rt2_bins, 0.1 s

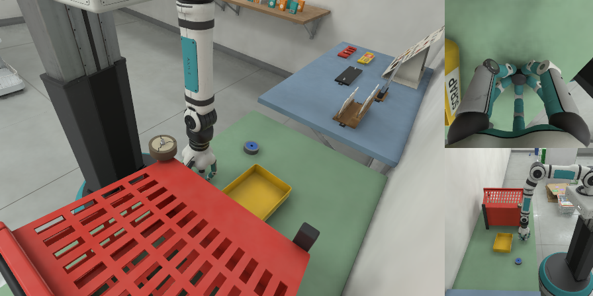R 480 -112 14, 0 0 -100, -69 72 0, 26, tips 0 -21 145, 20 -7 146, 12 17 146, -13 17 146, -20 -7 146. Base. Camera 758 -585 658, -29 68 -67, 88 47 9

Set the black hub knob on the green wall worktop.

0 128 128 135 128 128 130 180 128 124 128 133 126 128 131 132 128 125 132 128 123 127 128 128 128 128
